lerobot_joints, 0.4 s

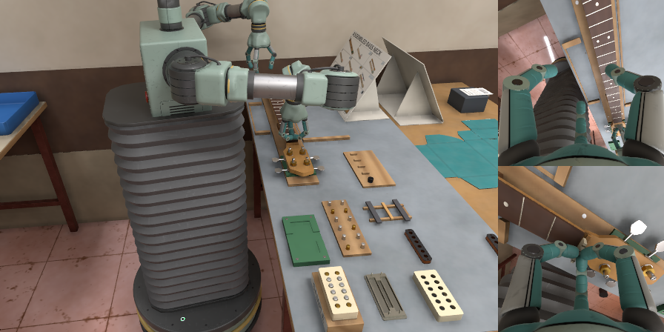R joints 88 24 -103 121 -126 87 -8, 390 -36 64, 3 11 -99, -14 -98 -11, 2, tips 0 -12 132, 6 5 132, -6 4 133. L joints 84 73 -72 122 -130 125 7, 381 372 188, 1 0 -100, 100 4 1, 81, tips 0 49 147, 42 -24 146, -42 -25 147. Torso joints 370. Base. Camera -21 -1134 709, 19 82 -55, 97 -24 -2
{"right_j1.pos": 88.4, "right_j2.pos": 23.8, "right_j3.pos": -103.1, "right_j4.pos": 120.5, "right_j5.pos": -126.5, "right_j6.pos": 86.5, "right_j7.pos": -8.4, "right_grip.pos": 1, "right_thumb_x.pos": 0.0, "right_thumb_y.pos": -12.4, "right_thumb_z.pos": 132.5, "right_index_x.pos": 6.1, "right_index_y.pos": 4.5, "right_index_z.pos": 132.2, "right_middle_x.pos": -5.6, "right_middle_y.pos": 4.4, "right_middle_z.pos": 132.8, "left_j1.pos": 83.8, "left_j2.pos": 73.1, "left_j3.pos": -71.9, "left_j4.pos": 122.2, "left_j5.pos": -129.6, "left_j6.pos": 125.4, "left_j7.pos": 7.2, "left_grip.pos": 57, "left_thumb_x.pos": 0.0, "left_thumb_y.pos": 49.1, "left_thumb_z.pos": 147.0, "left_index_x.pos": 41.5, "left_index_y.pos": -24.1, "left_index_z.pos": 146.1, "left_middle_x.pos": -42.1, "left_middle_y.pos": -24.6, "left_middle_z.pos": 146.7, "t1.pos": 370.5, "forward.pos": 0.0, "left.pos": 0.0, "turn_left.pos": 0.0}

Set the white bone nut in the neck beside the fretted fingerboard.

{"right_j1.pos": 86.9, "right_j2.pos": 24.7, "right_j3.pos": -103.1, "right_j4.pos": 119.8, "right_j5.pos": -126.8, "right_j6.pos": 84.8, "right_j7.pos": -9.1, "right_grip.pos": 0, "right_thumb_x.pos": 0.0, "right_thumb_y.pos": -6.0, "right_thumb_z.pos": 128.7, "right_index_x.pos": -0.6, "right_index_y.pos": -0.4, "right_index_z.pos": 126.4, "right_middle_x.pos": 2.4, "right_middle_y.pos": -1.2, "right_middle_z.pos": 125.8, "left_j1.pos": 83.8, "left_j2.pos": 73.2, "left_j3.pos": -71.9, "left_j4.pos": 122.2, "left_j5.pos": -129.6, "left_j6.pos": 125.4, "left_j7.pos": 7.1, "left_grip.pos": 57, "left_thumb_x.pos": 0.0, "left_thumb_y.pos": 48.9, "left_thumb_z.pos": 147.0, "left_index_x.pos": 41.3, "left_index_y.pos": -24.5, "left_index_z.pos": 146.1, "left_middle_x.pos": -42.3, "left_middle_y.pos": -24.5, "left_middle_z.pos": 146.6, "t1.pos": 370.4, "forward.pos": 0.0, "left.pos": 0.0, "turn_left.pos": 0.0}
